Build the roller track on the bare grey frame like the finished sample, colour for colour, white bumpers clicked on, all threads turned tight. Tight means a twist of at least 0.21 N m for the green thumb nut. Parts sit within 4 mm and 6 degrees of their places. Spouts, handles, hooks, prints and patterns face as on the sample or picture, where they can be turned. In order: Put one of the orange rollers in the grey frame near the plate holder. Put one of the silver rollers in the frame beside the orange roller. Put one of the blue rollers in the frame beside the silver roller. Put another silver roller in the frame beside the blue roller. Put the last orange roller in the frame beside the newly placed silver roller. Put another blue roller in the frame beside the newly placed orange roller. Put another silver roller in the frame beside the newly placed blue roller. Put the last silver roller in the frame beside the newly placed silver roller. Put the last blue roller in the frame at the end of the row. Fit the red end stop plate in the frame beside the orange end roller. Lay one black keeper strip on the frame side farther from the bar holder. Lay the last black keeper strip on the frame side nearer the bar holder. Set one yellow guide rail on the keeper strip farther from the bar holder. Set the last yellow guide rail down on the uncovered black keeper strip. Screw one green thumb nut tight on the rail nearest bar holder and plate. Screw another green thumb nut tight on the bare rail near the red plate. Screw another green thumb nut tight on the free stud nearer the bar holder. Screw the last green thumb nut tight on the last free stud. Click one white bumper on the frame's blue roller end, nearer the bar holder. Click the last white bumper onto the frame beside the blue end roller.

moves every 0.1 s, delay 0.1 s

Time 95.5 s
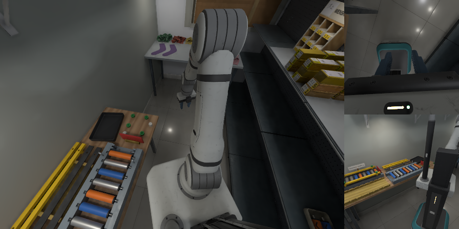C553 R521654383500600499594501534042e522527323

B498495624
R501499499 B500498625
B502501622
B501500623
B500500621
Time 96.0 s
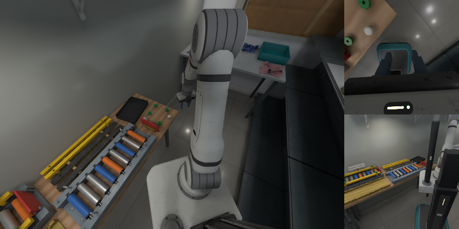C553 R521655383500600499594500534042e524527321

B502506609
B501507607
B499504605
B501510594
B502513586
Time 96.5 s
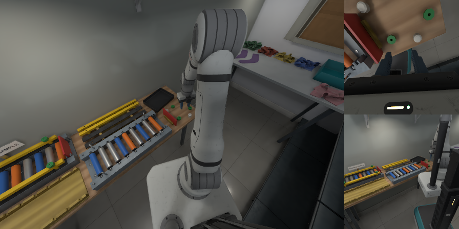C552 R520654383499600499594501534042e520527324

B500510583
B502513576
R499501501 B502516561
B498514552
R505498498 B497515547
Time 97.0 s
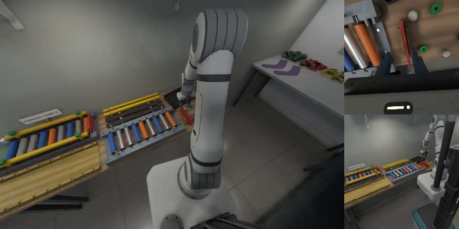C553 R521655383500600499594500534042e525527322

R501499500 B497518538
B497518534
R502500500500501500500 B496518529
B497520519
hold
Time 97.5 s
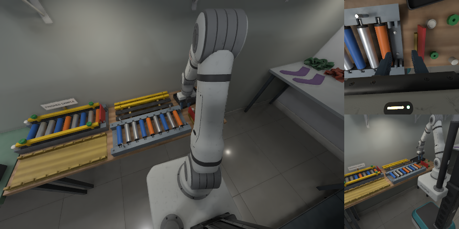C553 R521654383500600499594500533042e524527323

hold
hold
R501499499
hold
hold
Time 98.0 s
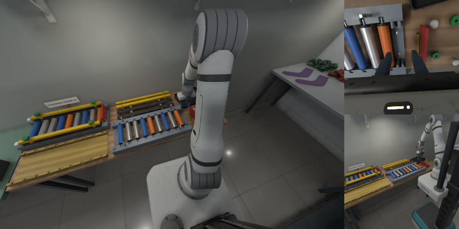C553 R521654383500600499594500533042e524527323

hold
R505501498500500500488 B500500500
R511504497
R521509494
R530512491500501500500
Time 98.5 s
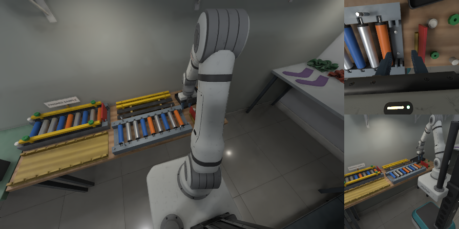C553 R524656382500600499594500533032e526527323

R535513489
R534513490
R525510492
R516506495
hold
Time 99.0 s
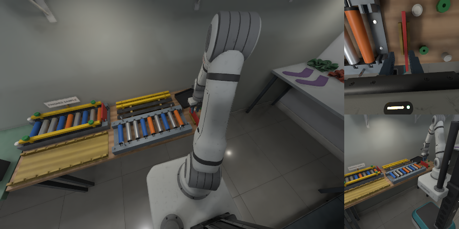C553 R539661378500600499595501532030e533528325

R502501499
hold
hold
R500504500500500500492
R500510500
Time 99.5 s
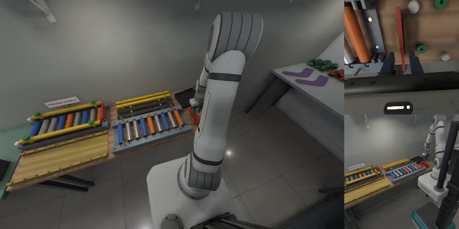C553 R541662377500600499595500532030e534528325

R501517500
R501521501501501500500
R500519501
R500514500500500500478
R500508500
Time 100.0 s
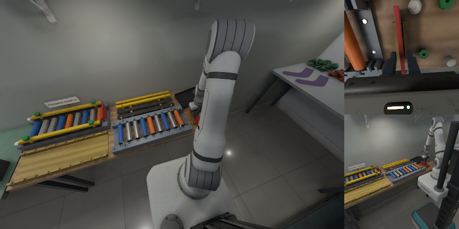C553 R541672378500600499595500531013e535533332

hold
R500501500
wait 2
R500495500
R500487500
R500472500
